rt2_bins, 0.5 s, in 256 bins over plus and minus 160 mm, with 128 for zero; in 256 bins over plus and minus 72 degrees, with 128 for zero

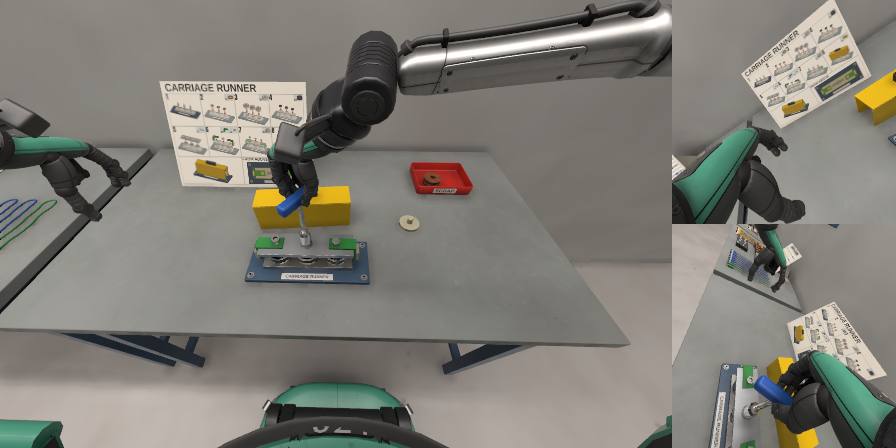R 428 77 1022, 1 3 -100, 53 85 3, 14, tips 15 31 124, 22 60 126, 4 60 125, -12 58 122, -27 57 109. L 426 418 1017, 0 0 -100, -99 -16 0, 72, tips 15 -3 124, 24 -90 125, 6 -90 125, -10 -40 66, -22 -39 59. Base. Camera 139 2 1287, 65 2 -76, 2 -100 0

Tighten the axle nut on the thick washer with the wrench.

0 128 128 127 128 128 97 255 128 128 128 128 128 128 128 128 128 128 128 128 128 128 128 128 128 128 128 128 128 64 128 128 128 128 128 128 128 128 128 128 128 128 128 128 128 128 128 128
